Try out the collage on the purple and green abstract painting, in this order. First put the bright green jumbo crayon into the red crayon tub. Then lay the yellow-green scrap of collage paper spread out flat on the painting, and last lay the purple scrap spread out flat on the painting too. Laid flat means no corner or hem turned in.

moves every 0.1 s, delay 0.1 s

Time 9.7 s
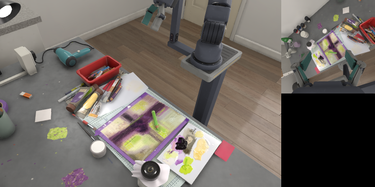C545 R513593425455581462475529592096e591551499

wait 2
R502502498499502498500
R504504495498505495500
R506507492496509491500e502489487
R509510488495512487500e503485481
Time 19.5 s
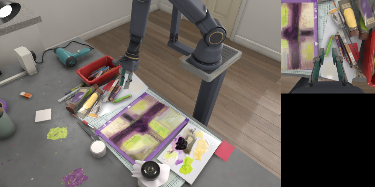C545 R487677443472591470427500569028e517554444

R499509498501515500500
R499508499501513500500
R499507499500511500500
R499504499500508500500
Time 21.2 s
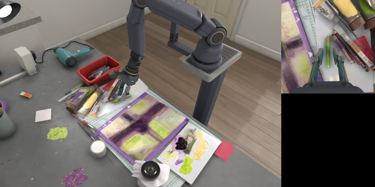C545 R483693441465591479449500586030e507569435

hold
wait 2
R500500500500500500470
hold
hold
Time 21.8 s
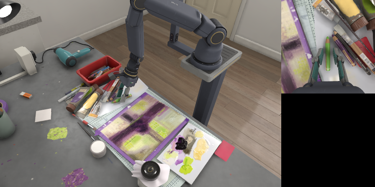C545 R482695440465591479449500586030e506571434

hold
hold
hold
hold
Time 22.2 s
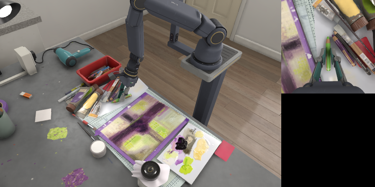C545 R482695440465591479449500586014e506571434

hold
hold
hold
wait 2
R499493502
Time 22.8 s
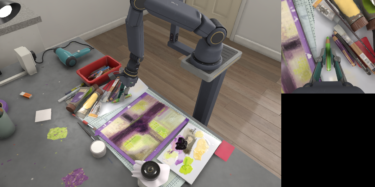C545 R482695440465591479449500586014e506571434

R498484504
R496475506500499500500
R494468508
R490463513500498500500
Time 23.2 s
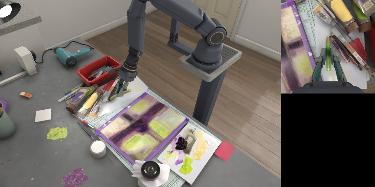C545 R481686442465591479448500585014e510564437

R485463521500497500500
R479470530500496501500
R475480535499495501500
R474490538499494500500
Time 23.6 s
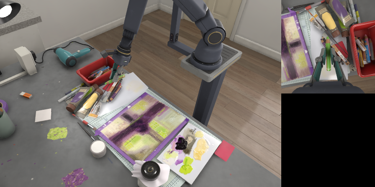C545 R473672453465591477444500583014e519552448

R474497540500494500500
R473501540500494501500
R473504539500495501500
R475508537500496500500
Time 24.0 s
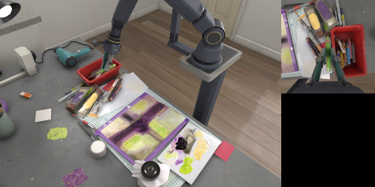C545 R461671471468591473436501577014e515558456

R477512534500497501500e483530513
R481514528501498501500e484530508
R485514521501498501500e488525507
R489511515e492519506
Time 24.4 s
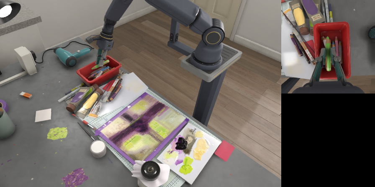C545 R452676485469591472433500574014e507571462

R493508509e494513503
R497504504500500500500e497507500
R499501501
hold
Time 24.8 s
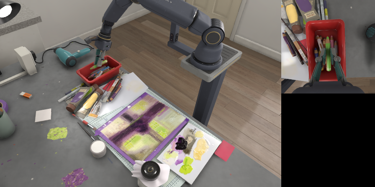C545 R450679488469591471432500573014e504578463

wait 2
R500502500
R500505500
R500506500
R500505500
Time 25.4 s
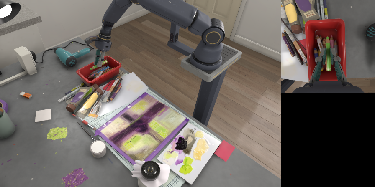C545 R450680489469591471432500573014e504578463

R500505500
R500506500e497506497
R500506500e496507495
R500506500e497506495
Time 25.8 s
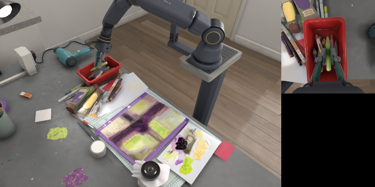C545 R450682489469591471432500573014e503580463

R500505500e498505498
R500505499e498504500
R500505500
R500506500
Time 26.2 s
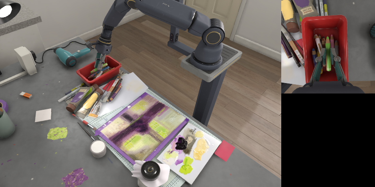C545 R450685488469591471432500573014e502583462

R500506500
R500505500
R500505500
R500506500
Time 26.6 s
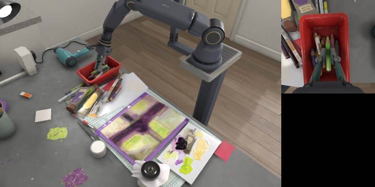C545 R450687488469591471432500573014e502584463

R500506500
R500500500
hold
hold
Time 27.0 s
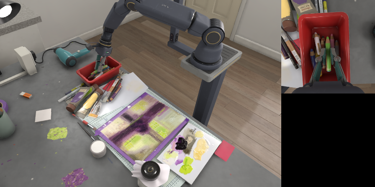C545 R450688489469591471432500573014e502585463

hold
hold
hold
R500500499500500500511
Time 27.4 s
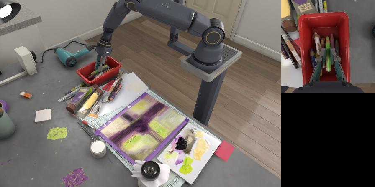C545 R450688489469591471432500573014e502585463

hold
R500500500
hold
hold
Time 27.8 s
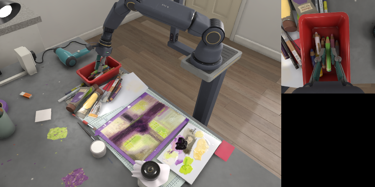C545 R450688488469591471432500573020e502585463

hold
hold
hold
R500492500
R500482500
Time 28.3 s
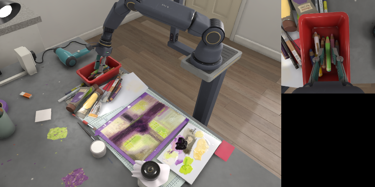C545 R450687489469591471432500573025e502584463

R500472498
R499466494500502501500
R494471482500508502500
R490481467499513503500
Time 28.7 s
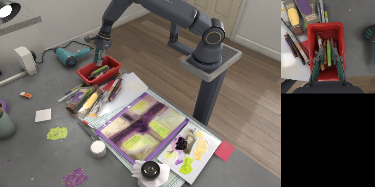C545 R449675487467590473435499576025e504576460

R488491459499516504500
R488498458499518505500
R487501458499518505500
R487501458499517505500e504493471
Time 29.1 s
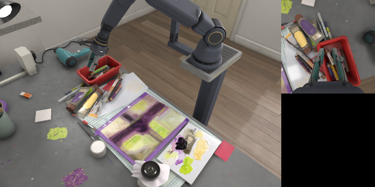C545 R444672469455587481456496590025e507567448

R488500457499517505500e504495469
R488500458498518504500e505498469
R488501458499518504500
R488501458499517505500
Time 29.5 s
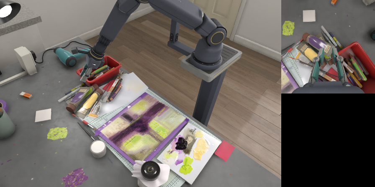C545 R437672447445583495486496599025e510565431

R488501458499517505500
R488501458499518505500
R487501457499518505500
R487503457499518503500
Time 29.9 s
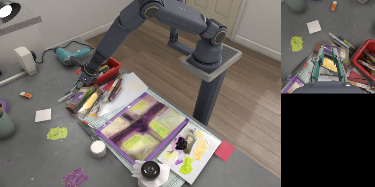C545 R433672431440580508509497600025e512569416

R487508455498518501500
R488512454497517498500e493522493
R489516456497515495500e484525506
R490518461497513494500e480532512
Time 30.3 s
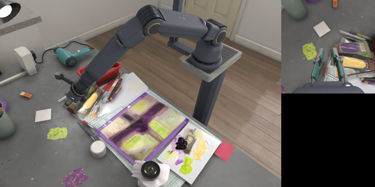C545 R427676410445581521536500593025e513578406

R492518469496510493500e482534512
R493515477496508493500e486533510
R495511484497505495500e490527507
R497507490498503497500e494519504
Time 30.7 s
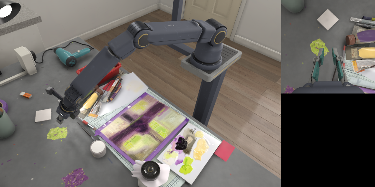C545 R424684398457587524549500587025e505592411

R498503495
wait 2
R500500500500500500500
hold
R500502500500500500490
